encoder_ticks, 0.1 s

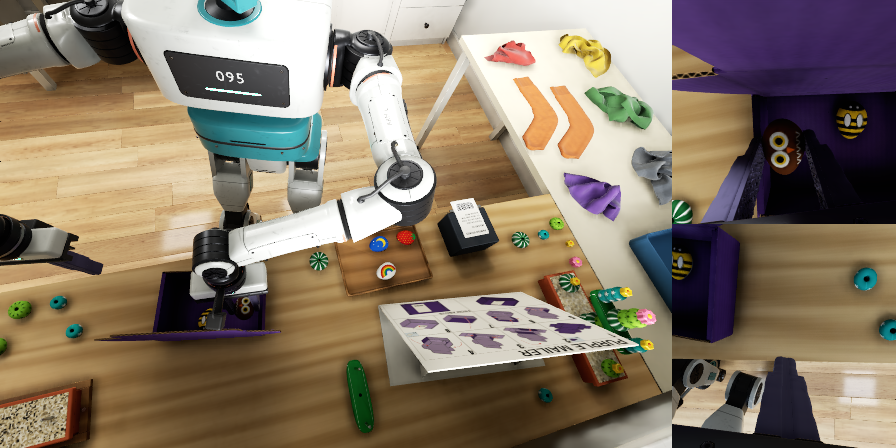R joints 83 65 -84 105 95 -85 35, 435 -290 131, -2 17 -98, 9 -98 -17, 0. L joints 97 14 -107 90 -92 75 -91, 489 30 103, 15 3 -99, 21 -98 0, 43. Torso joints 317. Base. Camera 589 163 819, -41 8 -91, -5 99 11
2989,2786,1095,3247,3132,1080,2441,0,3154,2205,834,3075,1001,2899,1015,43,317,0,0,2048

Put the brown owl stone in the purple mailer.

2989,2786,1096,3247,3133,1081,2440,0,3117,2159,825,3006,974,2864,937,32,317,0,0,2048
